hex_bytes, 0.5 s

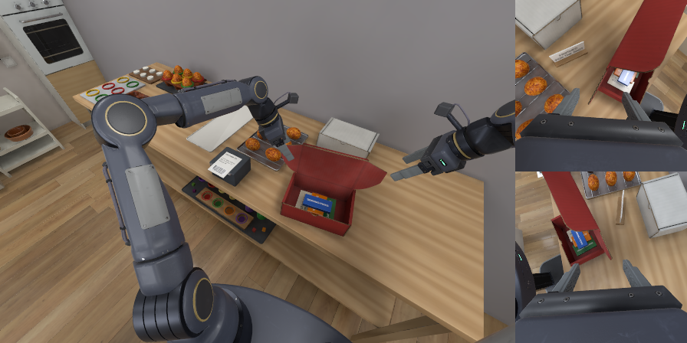R 387 419 385, -38 87 31, 69 4 72, 80. L 98 473 521, 52 86 -4, 3 -6 -100, 80. Base. Camera 1527, 0 75 66, 100 0 0

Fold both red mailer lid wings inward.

7E881EB3D7807E591E44E79481883287B79376146E800800800
